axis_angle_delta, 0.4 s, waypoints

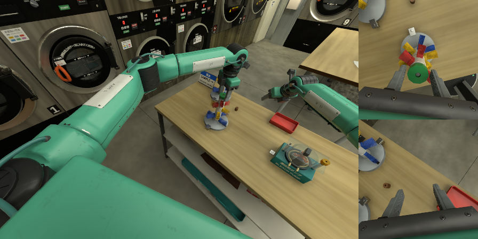R 883 -212 146, 50 21 -84, 38 -93 -1, 62. L 731 36 204, 1 -1 -100, -78 -63 0, 51. Base. Camera 130 29 650, 61 26 -75, 39 -92 0

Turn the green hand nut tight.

right position: 0.0 0.0 0.0
left position: 0.0 0.0 0.0; rotation: 0.00 0.01 1.00 49.7
base: 0.0 0.0 0.0
